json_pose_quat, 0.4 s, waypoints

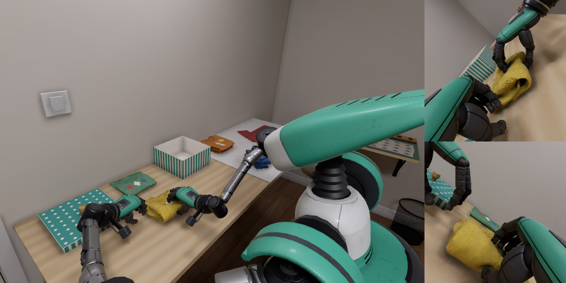R 596 2 33, 59 0 -81, 81 -1 59, 43, tips 15 18 124, 21 76 125, 4 76 125, -13 77 122, -27 79 110. L 643 137 45, 20 -38 -90, -12 90 -41, 21, tips 15 -28 124, 21 -65 125, 4 -65 125, -12 -65 122, -28 -67 109. Base. Camera 52 498 648, 55 -73 -41, -79 -61 5
{"right": {"position": [0.596, 0.002, 0.033], "rotation": [0.217, 0.676, 0.668, 0.221], "gripper": 0.043, "thumb": [0.015, 0.018, 0.124], "index": [0.021, 0.076, 0.125], "middle": [0.004, 0.076, 0.125], "ring": [-0.013, 0.077, 0.122], "little": [-0.027, 0.079, 0.110]}, "left": {"position": [0.643, 0.137, 0.045], "rotation": [0.086, -0.082, 0.972, -0.203], "gripper": 0.021, "thumb": [0.015, -0.028, 0.124], "index": [0.021, -0.065, 0.125], "middle": [0.004, -0.065, 0.125], "ring": [-0.012, -0.065, 0.122], "little": [-0.028, -0.067, 0.109]}, "base": [0.000, 0.000, 0.000]}

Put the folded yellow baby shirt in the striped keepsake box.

{"right": {"position": [0.597, 0.002, 0.027], "rotation": [0.143, 0.696, 0.688, 0.144], "gripper": 0.040, "thumb": [0.015, 0.019, 0.124], "index": [0.021, 0.075, 0.125], "middle": [0.004, 0.075, 0.125], "ring": [-0.013, 0.075, 0.122], "little": [-0.027, 0.078, 0.110]}, "left": {"gripper": 0.022, "index": [0.021, -0.064, 0.125], "middle": [0.004, -0.066, 0.125]}}
